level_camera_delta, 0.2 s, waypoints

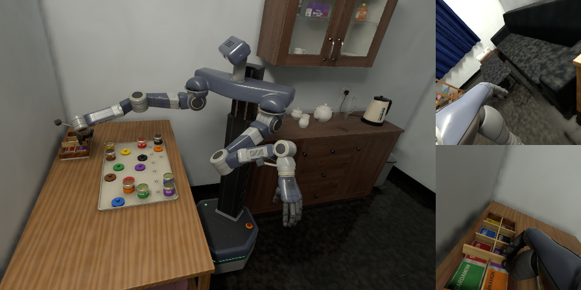R -695 751 1201, -26 96 8, -15 -13 98, 0, tips 15 39 123, 24 50 125, 7 53 124, -10 43 56, -22 42 51. L 299 671 685, 0 100 0, -18 0 98, 96, tips 15 12 123, 21 -106 124, 4 -106 125, -13 -107 122, -28 -104 102. Base. Camera 817, 4 50 86, 100 -9 0

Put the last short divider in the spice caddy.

R502501498500500500501t510540475i491473483m498483490r500499501l500500500 L500500501 B500500500
